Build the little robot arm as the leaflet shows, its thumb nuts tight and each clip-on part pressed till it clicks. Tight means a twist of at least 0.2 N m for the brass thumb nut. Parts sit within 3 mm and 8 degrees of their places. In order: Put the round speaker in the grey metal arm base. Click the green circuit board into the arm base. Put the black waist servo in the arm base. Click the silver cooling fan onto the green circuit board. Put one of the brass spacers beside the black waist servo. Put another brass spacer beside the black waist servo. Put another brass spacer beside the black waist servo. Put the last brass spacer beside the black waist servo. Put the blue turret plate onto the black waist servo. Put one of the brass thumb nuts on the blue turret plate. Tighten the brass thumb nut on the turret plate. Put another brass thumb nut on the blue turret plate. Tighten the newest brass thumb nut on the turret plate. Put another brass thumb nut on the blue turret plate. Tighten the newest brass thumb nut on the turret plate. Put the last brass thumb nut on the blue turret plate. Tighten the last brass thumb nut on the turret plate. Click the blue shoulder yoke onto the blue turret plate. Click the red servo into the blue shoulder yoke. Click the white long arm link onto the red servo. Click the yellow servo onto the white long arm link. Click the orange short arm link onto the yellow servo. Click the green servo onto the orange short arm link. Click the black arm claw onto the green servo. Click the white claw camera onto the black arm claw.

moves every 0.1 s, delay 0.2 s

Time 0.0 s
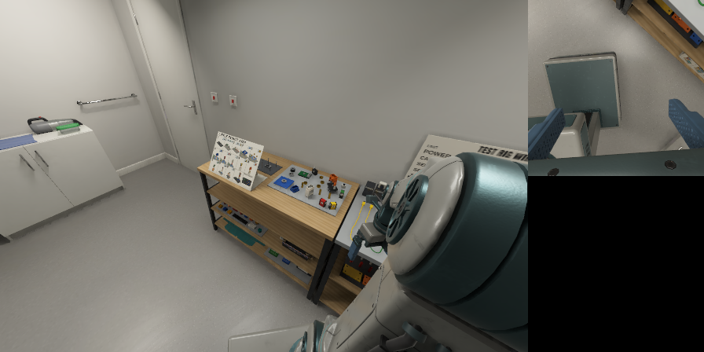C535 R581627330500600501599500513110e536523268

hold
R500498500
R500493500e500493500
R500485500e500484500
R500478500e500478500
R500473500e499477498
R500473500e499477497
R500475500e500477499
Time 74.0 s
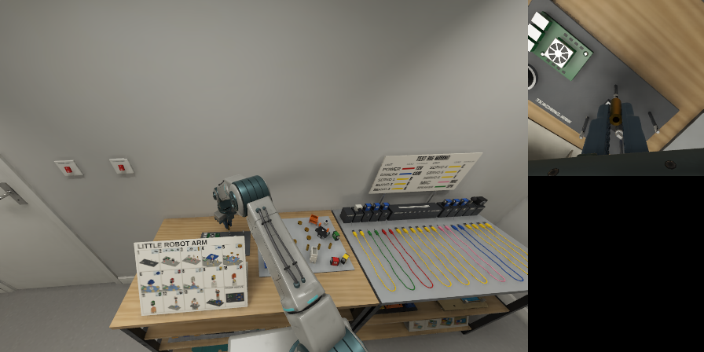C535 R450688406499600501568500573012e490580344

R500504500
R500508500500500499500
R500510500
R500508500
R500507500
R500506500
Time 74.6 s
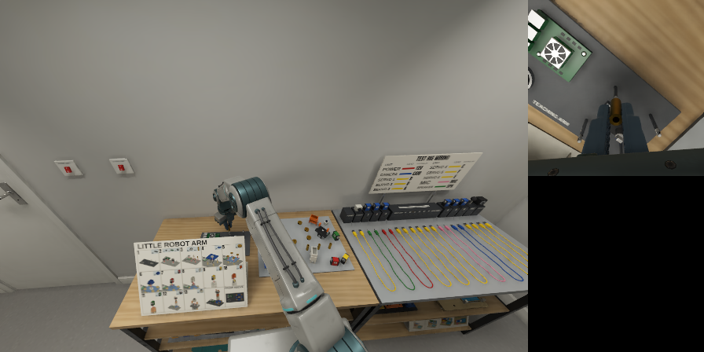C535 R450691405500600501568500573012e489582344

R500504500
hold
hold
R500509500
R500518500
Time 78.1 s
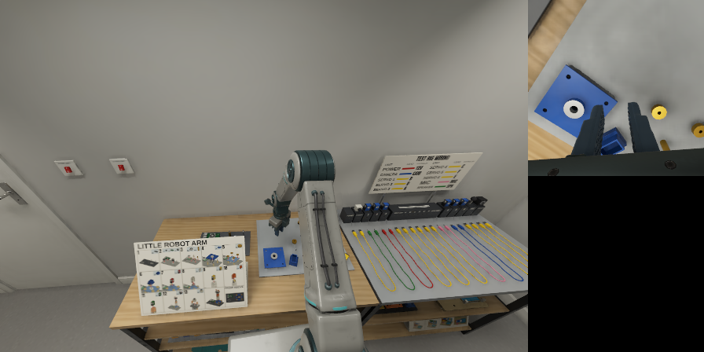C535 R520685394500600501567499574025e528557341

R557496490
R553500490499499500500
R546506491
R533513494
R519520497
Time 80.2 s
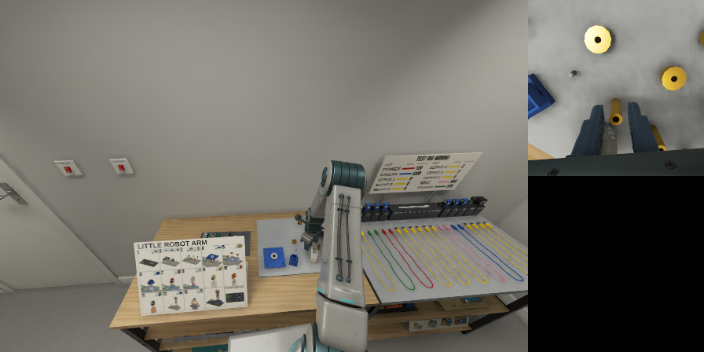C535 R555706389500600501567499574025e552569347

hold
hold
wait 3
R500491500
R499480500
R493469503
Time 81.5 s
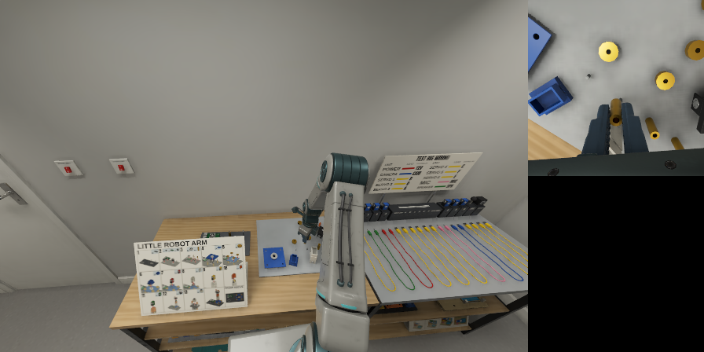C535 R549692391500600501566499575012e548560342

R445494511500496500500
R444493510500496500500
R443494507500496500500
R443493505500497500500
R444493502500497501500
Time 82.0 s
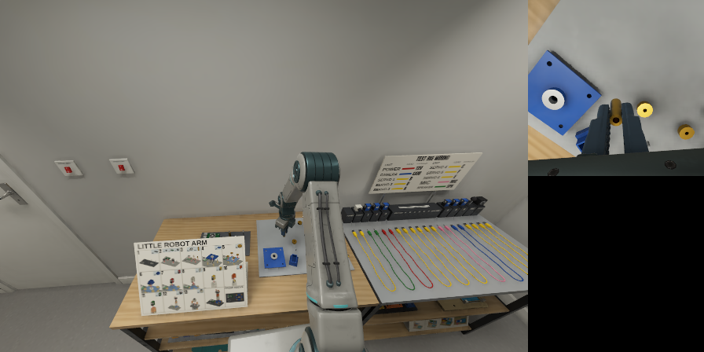C535 R521688397500600501561499580012e530560343

R443493500500496501500
R443494497500496500500
R443494495500496500500
R444493492500496500500
R445493490500496500500
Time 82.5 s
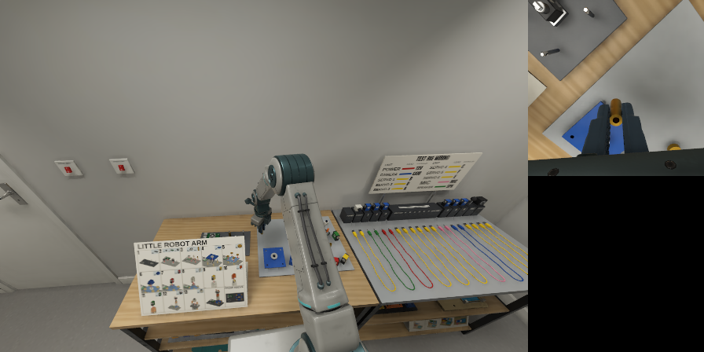C535 R492685397499600501555500583012e514561342

R445493488500496500500
R446494487501496501500
R452498486500497501500
R459503486500498500500
R472512490500498500500
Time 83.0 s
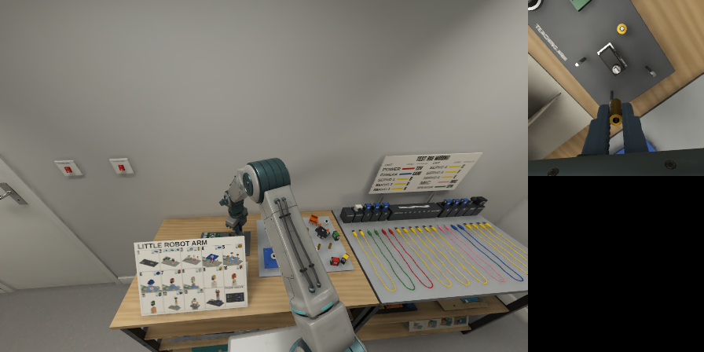C535 R464681391499600501549500587012e500562337

R484518494
R495517498
R498511500
hold
R500501500
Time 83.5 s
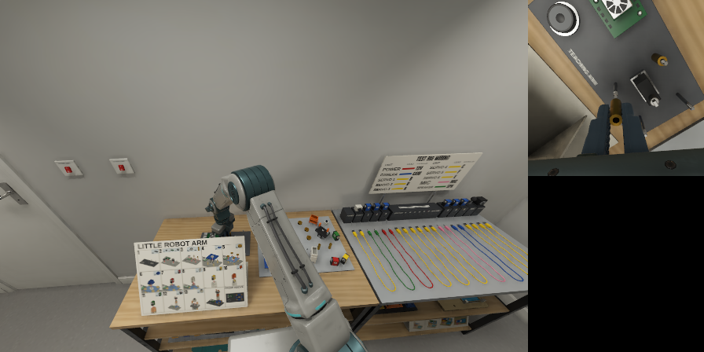C535 R451687386499600501547500588012e492567337

hold
hold
R500504500
R500508500
R500510500
R500509500
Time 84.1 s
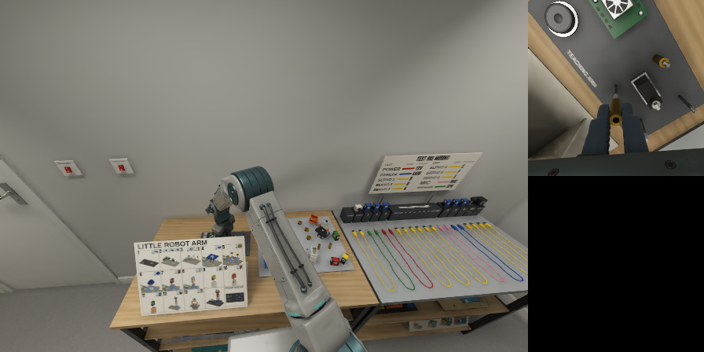C535 R451689387499600501547500588012e491568338

R500508500
R500506500
hold
R501501500
hold
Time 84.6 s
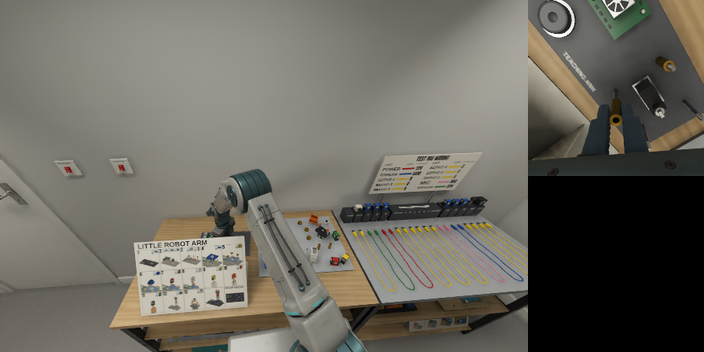C535 R451693387499600501547500588012e490571339

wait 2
R500509500
R500519500
R500525500
R500524500
R500518499
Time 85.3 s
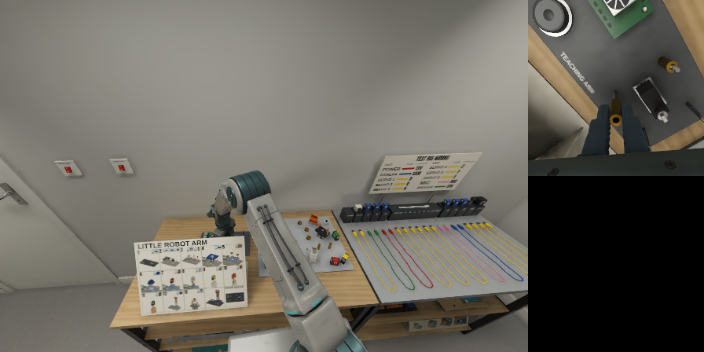C535 R451697387499600501547500588012e489574340

R500512500
R500505500
hold
hold
R500501500500500500510
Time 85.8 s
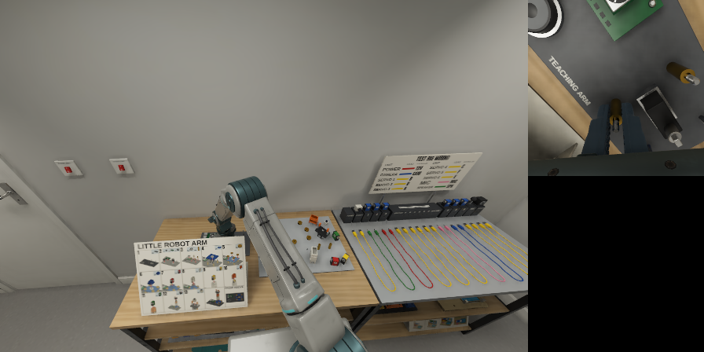C535 R451705387499600501547500588012e488579342

R500501500500500500509
hold
hold
R501494500
R501485500
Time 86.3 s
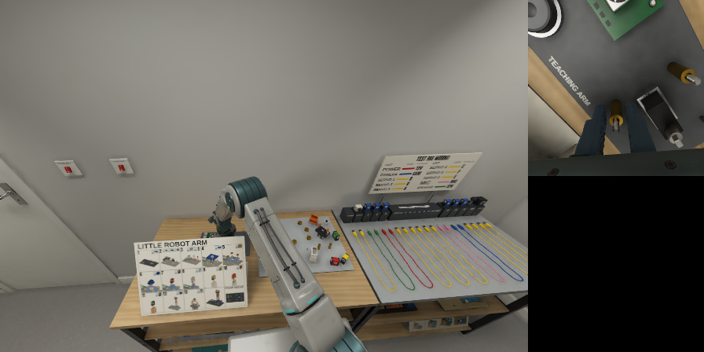C535 R451706387499600501547500588021e488580342

R504473501500501500500
R510463503500502500500
R523463508500504500504
R539472512500507500500
R551484515499509500500
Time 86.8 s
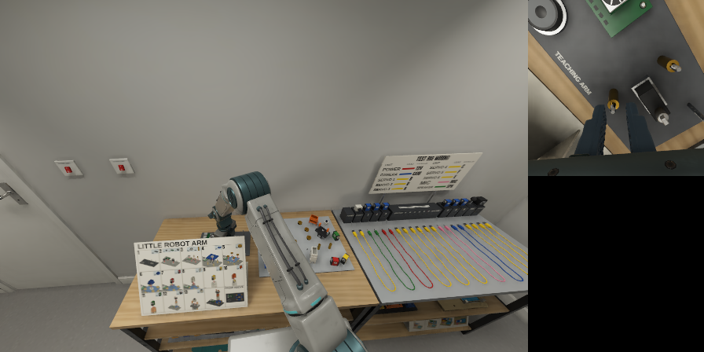C535 R453696387499600501548500588021e491573340

R556492515499510500500
R558496512500511499500
R559497511500511499500
R559497508500511500500
R559497508500511500500
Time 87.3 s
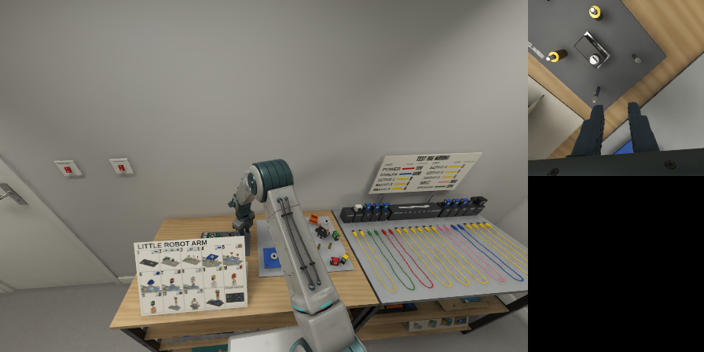C535 R477688394499600501561500579025e505564341

R559497505500511500500
R559498503500511500500
R560497501500511500500e528494499
R560497500500511500500
R559497497499511500500
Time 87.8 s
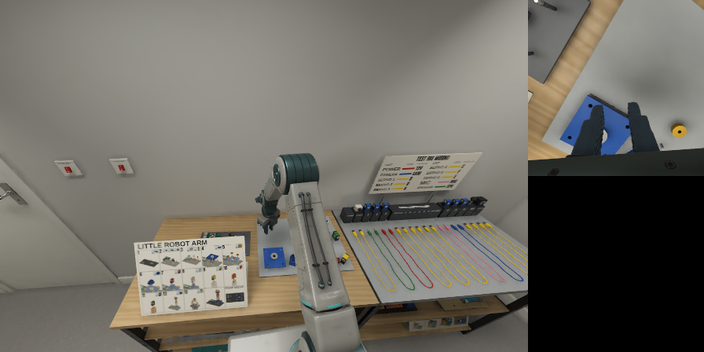C535 R507686398499600501575500566025e521560343

R559497495499511500500
R559497493500511500500
R558497491500511499500
R558497489500511499500
R558497488500510500500
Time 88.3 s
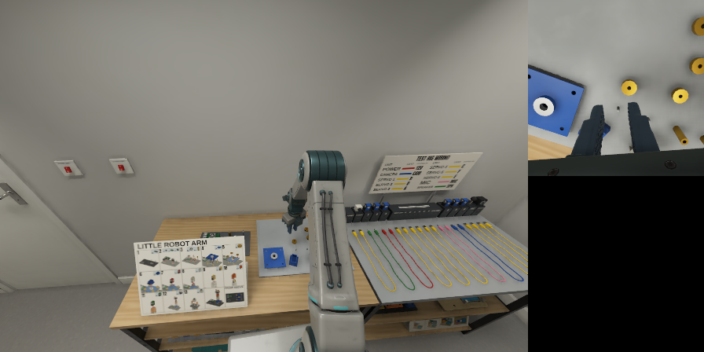C535 R537685397499600501586500550025e536557341

R554500487500509500500
R547505487500509500500
R534513490500507500500
R520521494
R509522497
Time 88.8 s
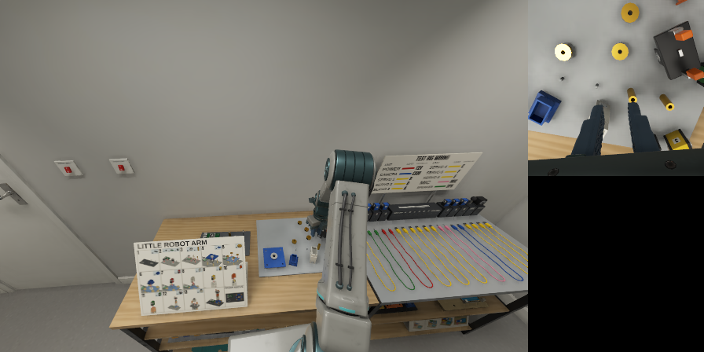C535 R565685392500600501594500534025e551557339

R502517499
R500509500
R499503500500501500500
hold
R500500500
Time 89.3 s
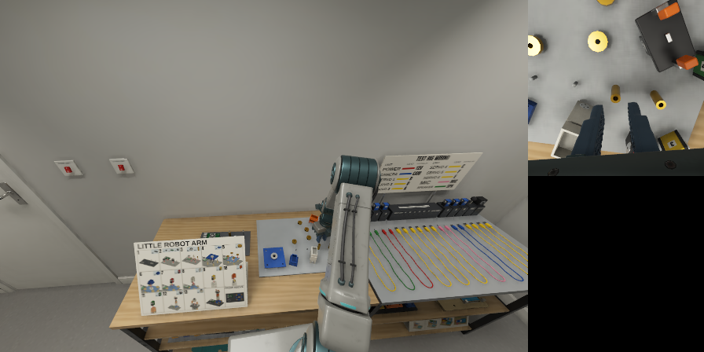C535 R570693390500600501595500532025e555562342

hold
R500502500
R500509500
R500518500
R500525500
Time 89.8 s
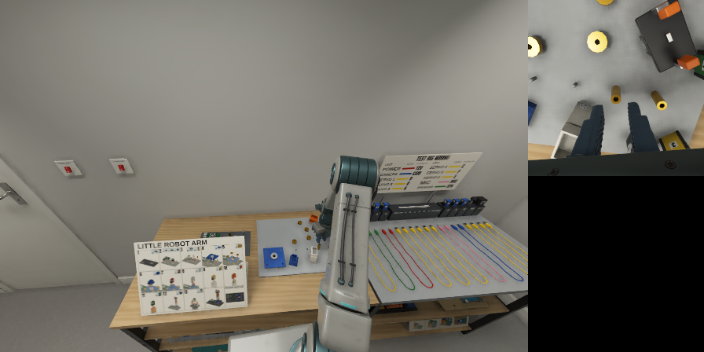C535 R570694390500600501595500531025e555562342

R500526500
R500520500
R500513500
R500506500
hold
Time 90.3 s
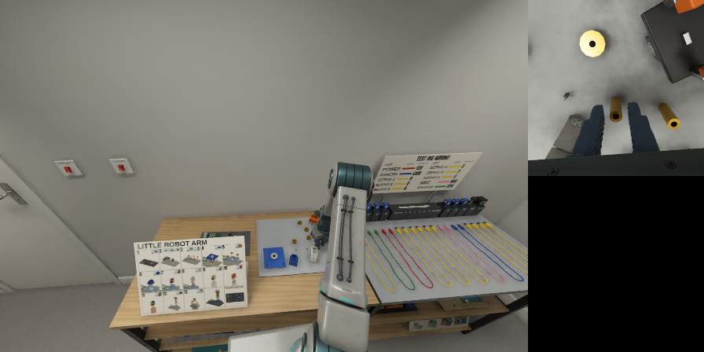C535 R570705390500600501595500531025e557570347

hold
R500500500500499500475
hold
hold
hold
hold
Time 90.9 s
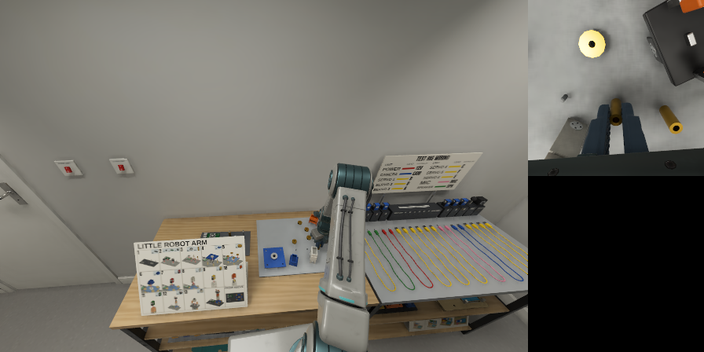C535 R570706390500600501595500532012e557571347

hold
R500490500
R499479500
R491467502500501499500
R480465503500502500500
R463471507500503500500
R450482509499504500500
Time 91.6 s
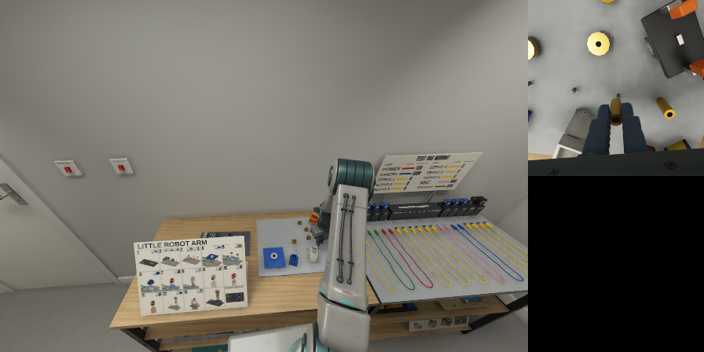C535 R568697390500600501595499531012e555566344

R442490511499505500500
R441492511500505500500
R441493510500504500500
R441493510500504500500
R441493511500505500500
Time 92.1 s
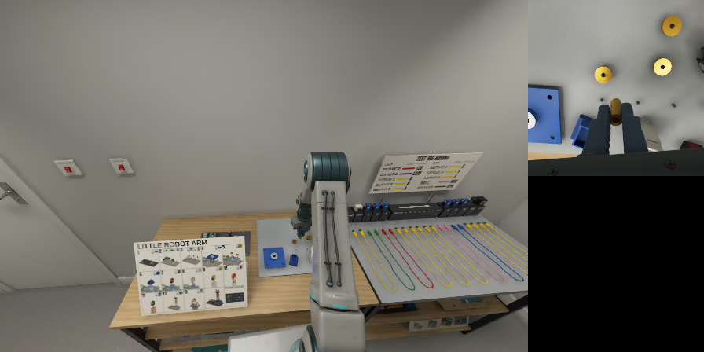C535 R542689395500600501597500523012e538559343

R441493511500505501500
R441493511500505501500
R441493511500505500500
R441493511500504500500
R441493511500504500500
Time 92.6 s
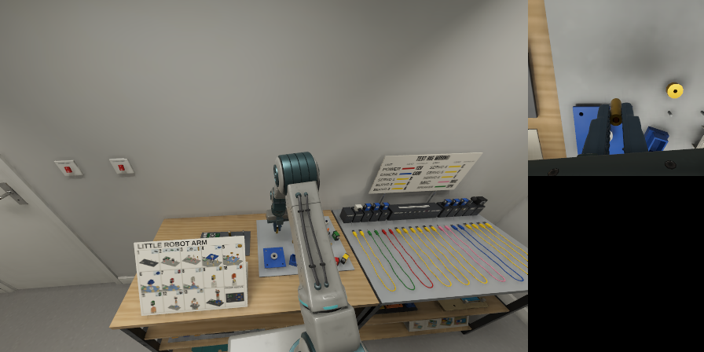C535 R512685399499600500599501515012e519560342

R441493511501505500500
R441494511501505500500e465513496
R446496510501504501500e468515497
R453501509500503501500e473517499
R467510506500503500500e481518503
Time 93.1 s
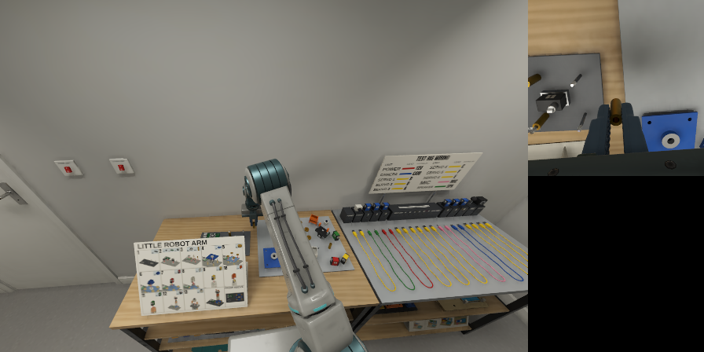C535 R482682404500600501600500507012e502565340

R480518503
R492518502
R498512501
R500505500
hold
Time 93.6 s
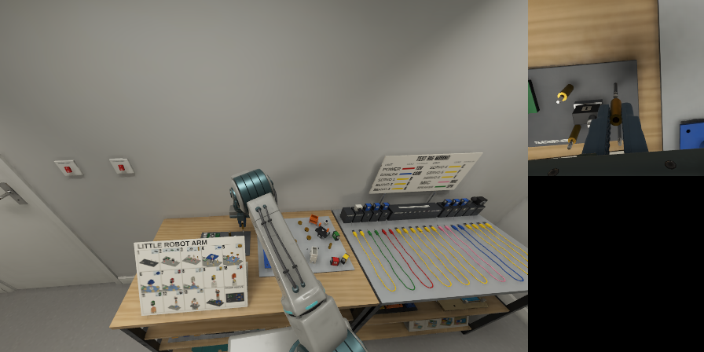C535 R469688406500600500600500504012e492573341

hold
hold
R500504501
R500508501
R501511501
R501509500
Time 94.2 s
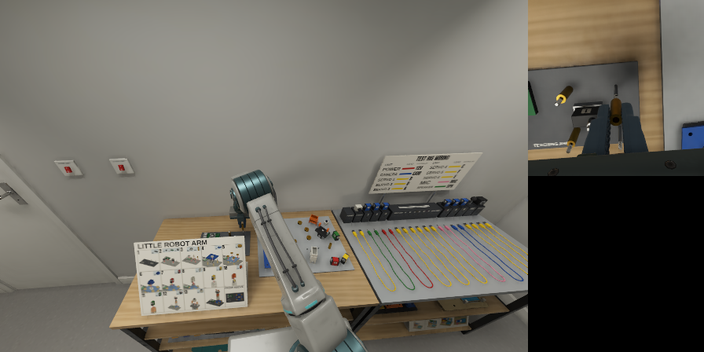C535 R469690407499600500600501504012e492574342

R500507500
R500506500
hold
hold
hold
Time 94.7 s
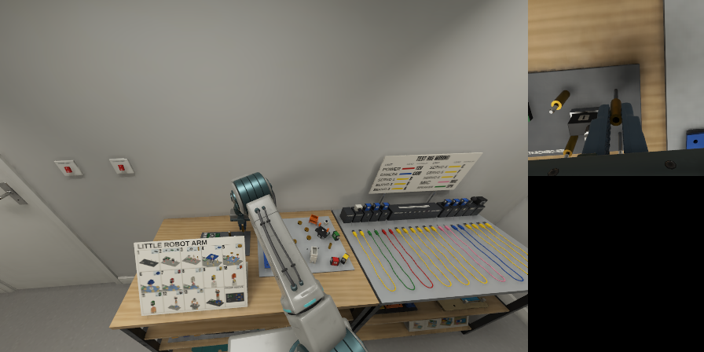C535 R469694407499600500600501504012e492577343

R500509500
R500519500
R500525500
R500524500
R500518500
R500513500
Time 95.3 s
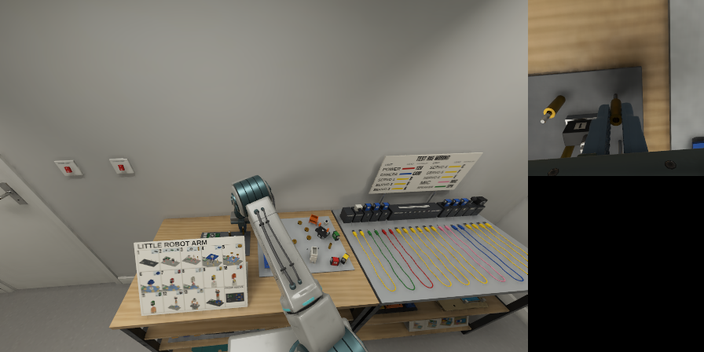C535 R469700407500600500600500504012e491582345

R500505500
hold
hold
R500502500500500500510
R500502500500500500509
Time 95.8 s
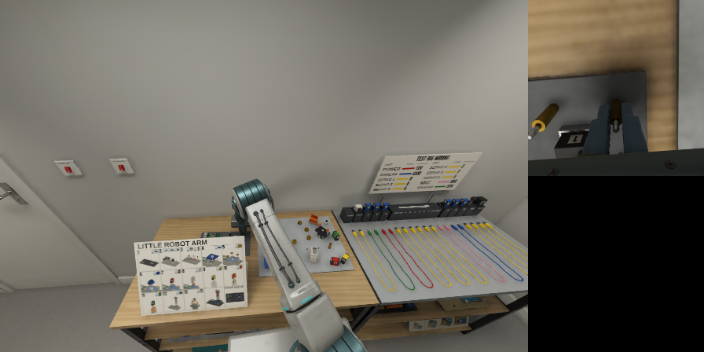C535 R469705407499600501600501504012e491585347

hold
hold
R501494499
R500485500
R503473500
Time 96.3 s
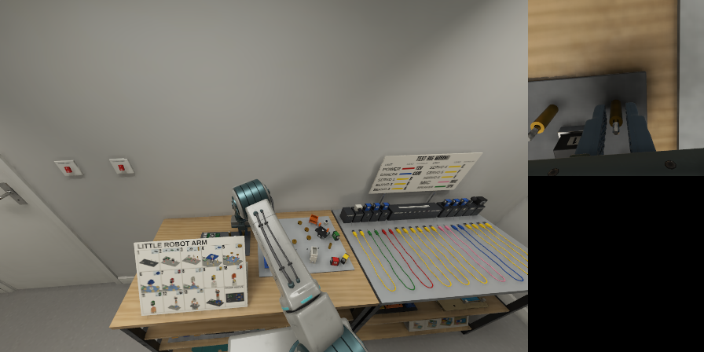C535 R469706407499600501600501504021e491586347

R509464499
R523464497500499500505
R538472494500497500500
R550483492499496500500
R555491491499496500500
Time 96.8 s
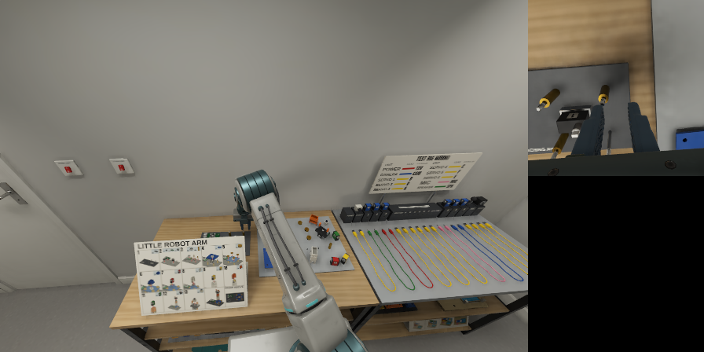C535 R475691406499600501600501505026e494575344

R557495491500496500500
R558497491500496500500
R558497491500496500500
R558497491499496500500
R557497491499496500500
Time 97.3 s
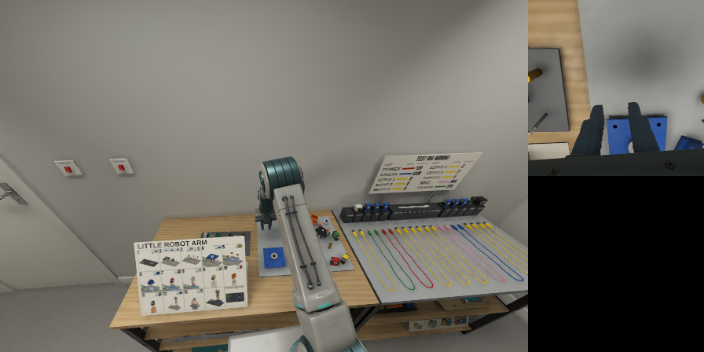C535 R503687402499600501599501512026e510564343

R558497491500497499500
R557497491500496499500
R557497492500496500500
R557497492500496500500
R558497492500496500500
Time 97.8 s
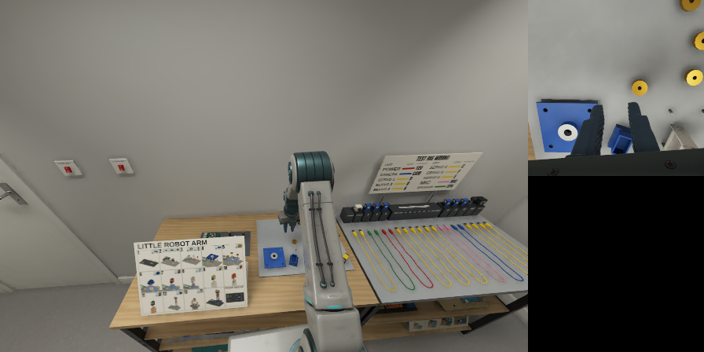C535 R533686398500600501598500519026e528559343

R557497491500496500500
R558497491500496500500
R557497491500496500500
R557497491500496500500
R552501492500497499500
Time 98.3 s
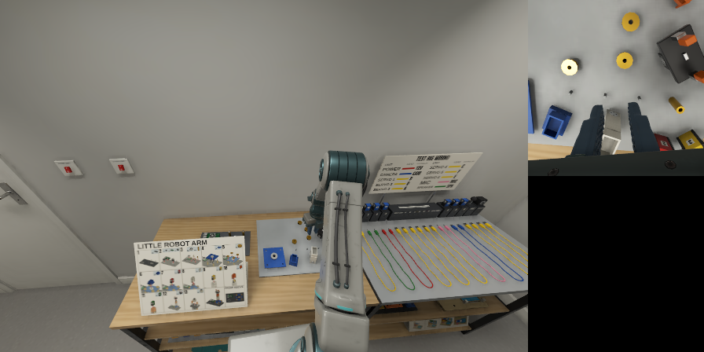C535 R562684394499600501597500526026e547558340

R546506494500497499500
R532514495
R519520497500499500500
R507521499
R502516500
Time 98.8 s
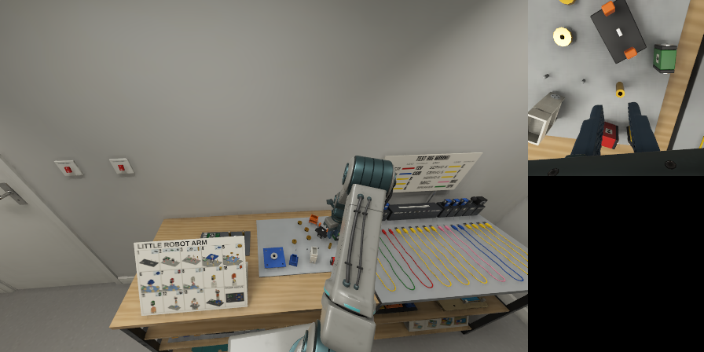C535 R584688391500600501595500531026e562561339

R500508500
R500503500
hold
hold
hold
R500509500
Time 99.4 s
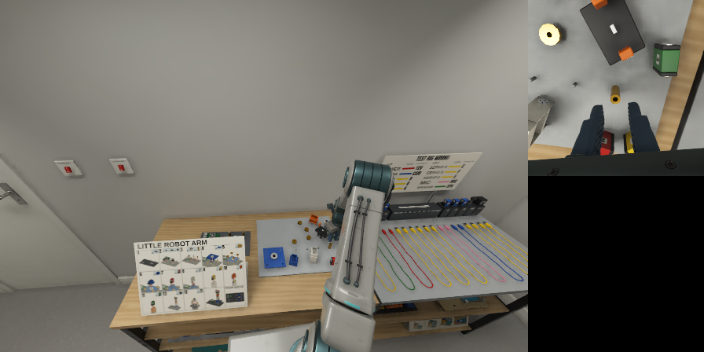C535 R586693391500600501595500531026e564565341

R499519500
R499527500
R499526499
R500520499
R500513500
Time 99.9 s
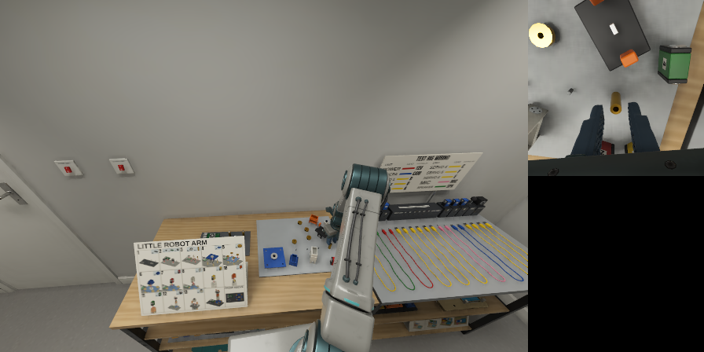C535 R585701391500600501595500531026e565569343

hold
R500502500
hold
R500500500500500500475
hold
hold
